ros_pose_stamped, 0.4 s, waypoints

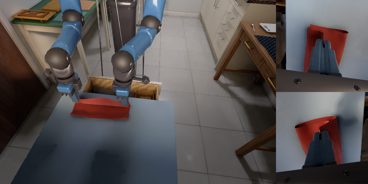R 506 -119 178, 2 -1 -100, -100 -1 -2, 2. L 496 108 181, 4 0 -100, 100 1 4, 2. Base. Camera 892 199 727, -65 -5 -76, -11 99 3
right_pose: {position: {x: 0.5059, y: -0.1190, z: 0.1781}, orientation: {x: -0.710, y: 0.704, z: -0.010, w: 0.005}}
right_gripper: {position: 0.0021}
left_pose: {position: {x: 0.4964, y: 0.1081, z: 0.1809}, orientation: {x: 0.702, y: 0.711, z: 0.013, w: 0.014}}
left_gripper: {position: 0.0018}
base: {forward: 0.0000, left: 0.0000, turn_left: 0.000}

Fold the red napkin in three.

right_pose: {position: {x: 0.5263, y: -0.1193, z: 0.1648}, orientation: {x: -0.707, y: 0.701, z: 0.068, w: -0.071}}
right_gripper: {position: 0.0030}
left_pose: {position: {x: 0.5169, y: 0.1083, z: 0.1675}, orientation: {x: 0.700, y: 0.709, z: -0.063, w: -0.063}}
left_gripper: {position: 0.0029}
base: {forward: 0.0004, left: -0.0009, turn_left: -0.001}
